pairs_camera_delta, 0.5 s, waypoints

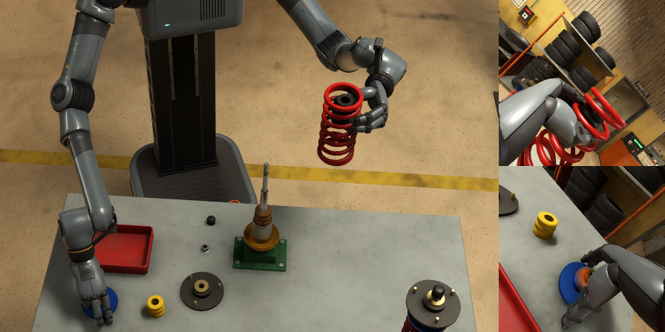R -373 337 1934, -3 64 76, 31 73 -61, 96, tips 17 -13 122, 29 106 123, 6 107 125, -13 40 67. L 206 -105 1652, -87 36 -34, -50 -61 62, 37, tips 20 -11 124, 25 -66 124, 6 -62 125, -14 -43 56. Base. Camera 1725, 3 -64 -77

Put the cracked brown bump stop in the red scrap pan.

R: position x=+1 y=-11 z=-12 rotation rx=-0.1 ry=+0.0 rz=-0.1 thumb thumb_x=+0 thumb_y=+2 thumb_z=+1 index index_x=+0 index_y=-1 index_z=+1 middle middle_x=+0 middle_y=-1 middle_z=+0 ring ring_x=+0 ring_y=+0 ring_z=-1 | L: position x=-1 y=-4 z=-2 rotation rx=+0.1 ry=-0.1 rz=+0.0 grip=-15 thumb thumb_x=+2 thumb_y=-39 thumb_z=-8 index index_x=+0 index_y=+11 index_z=-3 middle middle_x=+0 middle_y=+28 middle_z=-17 ring ring_x=+0 ring_y=+0 ring_z=+1 | base forward=+0 left=+0 turn_left=+0.0
